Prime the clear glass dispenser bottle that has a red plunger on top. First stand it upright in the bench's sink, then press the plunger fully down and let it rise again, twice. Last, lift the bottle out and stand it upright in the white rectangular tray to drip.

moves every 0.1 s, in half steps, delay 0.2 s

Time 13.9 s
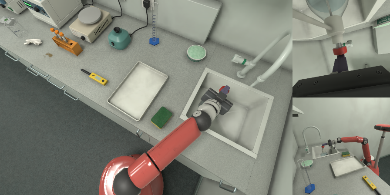C567 R587651325568521570428500569000e479646231

R496480497
hold
R499504498
R500520500
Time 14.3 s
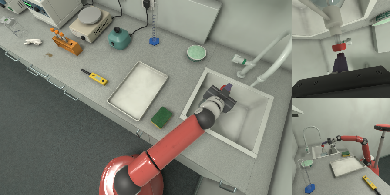C567 R587646325567524570428500569000e479646233

R500534500
R500542500
R501546502
R504552503
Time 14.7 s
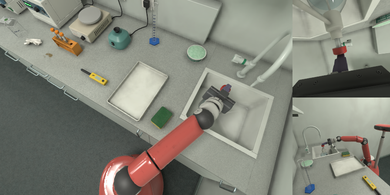C567 R587649326567524570428500569000e479646232

R505552504
R505550504
hold
hold
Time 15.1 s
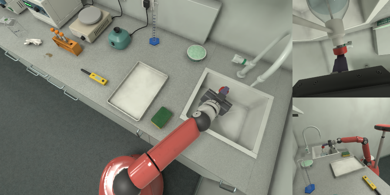C567 R587654325568521570428500570000e479645231

hold
R506524506
R505508504
R502488504
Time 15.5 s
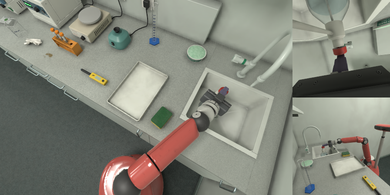C567 R587654325568520570428500570000e479646230

R501472502494500506540
R500470500494500506540
R499474498496500502540
R502478499498500501540
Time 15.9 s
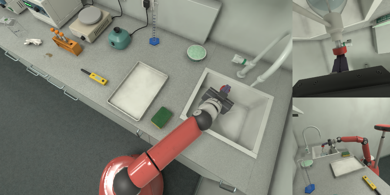C567 R587649326568522570428500569007e478646232

R504486503500500500528
R506496506
R506504506
R505518504
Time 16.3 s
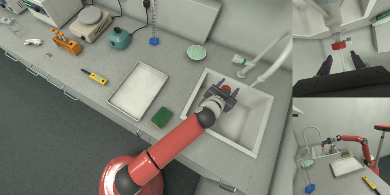C567 R587645326567524570428500569064e479646234

R505534504
R505552504
R502560504
R501558502
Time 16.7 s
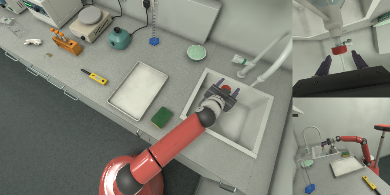C567 R589649327567524570428500569064e480647234

R500548500
R499534498
R499520498
R499508498
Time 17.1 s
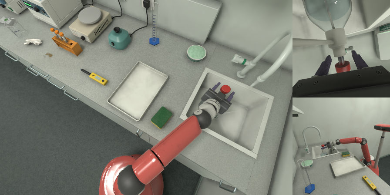C567 R590661328567524570428500569064e482647233

hold
R497500499
hold
hold
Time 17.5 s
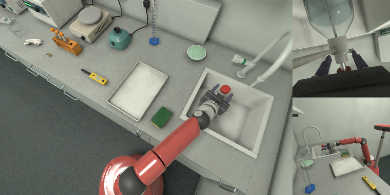C567 R590664328568524570428500570064e483647232

hold
R499498498500500500460
R499498498500500500460
R497498499500500500460
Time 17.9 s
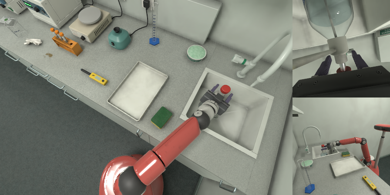C567 R590664328567524570428500569064e482647232

R497498499500500500460
hold
hold
R498488496
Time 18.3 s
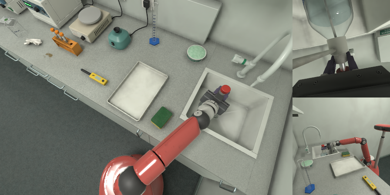C567 R589664328567524570428500569032e482647232

R496472497
R496442497501498502500
R494404497
R494376492
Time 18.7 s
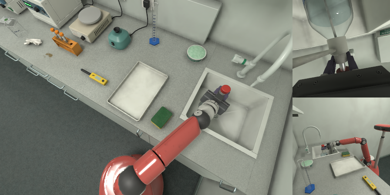C567 R590664329567526570428500569032e482647233

R496372493
R494372497
R485376501503500496500
R469382505
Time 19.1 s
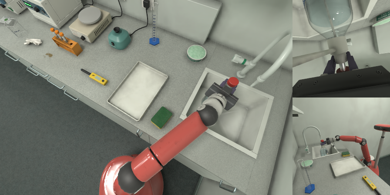C567 R589644328566526570427499569032e481647236

R450390508503498496500
R428408513503496496500
R410428518504494498500
R396450521502492499500
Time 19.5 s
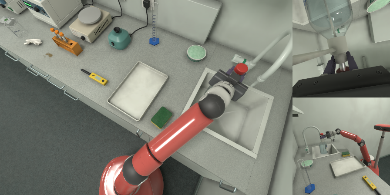C567 R584622330566526570427500568032e485650242

R390470523502490499500
R386484524502488499500
R387490526502488499500
R387492526500488500500
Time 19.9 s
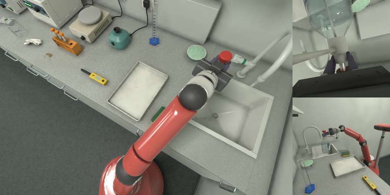C567 R564612335563525574424500565032e477647240

R384492525502488499500
R384494525502488499500
R384492525502488499500
R387492526500488500500
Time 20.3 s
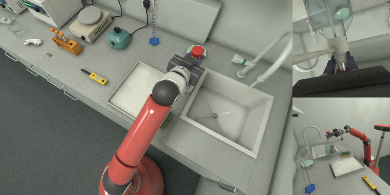C567 R541612341556525579419500558032e468644233

R387494526500490500500
R388500523502490499500
R389508525502492499500
R402516520502492499500
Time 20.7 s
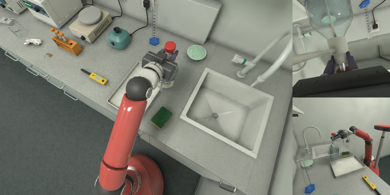C567 R518612347550525583414500552032e463643229

R423526516
R454534507500496500500
R479534502500498500500
R496528497
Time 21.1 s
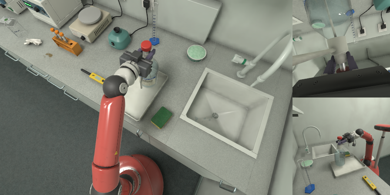C567 R498617353546525585412500547032e461643226

R498520496
R498512496
hold
hold
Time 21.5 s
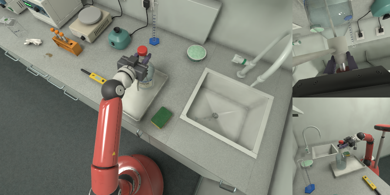C567 R495624353545524586412500547032e461643222

hold
R502508499498500501540
R502506499498500501540
R502502499498500501540
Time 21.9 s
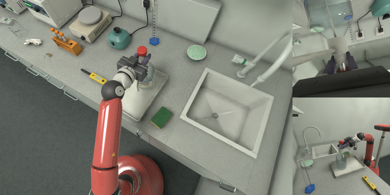C567 R495624353545524586412500547032e461643222

R499498498498500501540
R495492487498502501540
R486482469500502500531
R474464448500500500500
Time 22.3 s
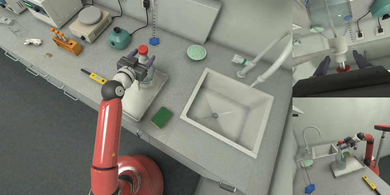C567 R495624353545524586411500546079e461643222

R468452431
R466440428
R466438432
R474450446
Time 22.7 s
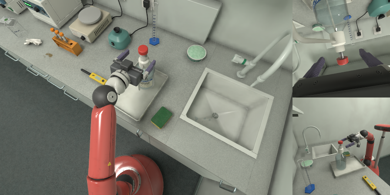C567 R490618344545525586412500547110e460642216

R483464464
R495482482
R499494494
hold
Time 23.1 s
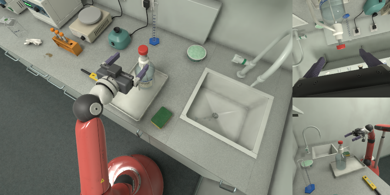C567 R484607332545525586412500547110e460643211

hold
hold
hold
R504500500
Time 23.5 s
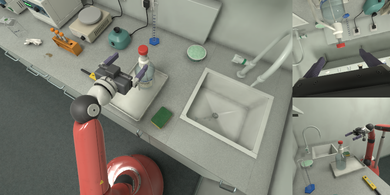C567 R483607332545525586412500547110e460643211

R505500502
hold
hold
hold
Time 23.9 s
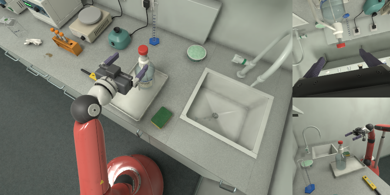C567 R484607332545525586412500547110e460643211

hold
hold
hold
hold
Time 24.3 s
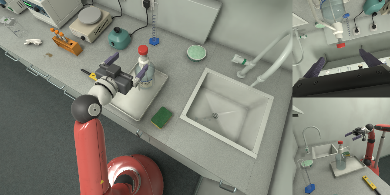C567 R484607332545525586412500547110e460643211

hold
hold
hold
hold
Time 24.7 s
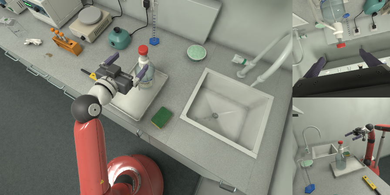C567 R484607332545525586412500547110e460643211

hold
hold
hold
hold
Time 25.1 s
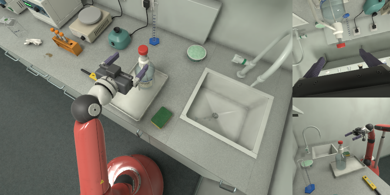C567 R484607332545525586412500547110e460643211

hold
hold
hold
hold
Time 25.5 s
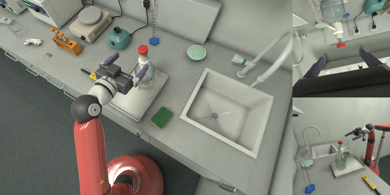C567 R484607332545525586412500547110e460643211

done
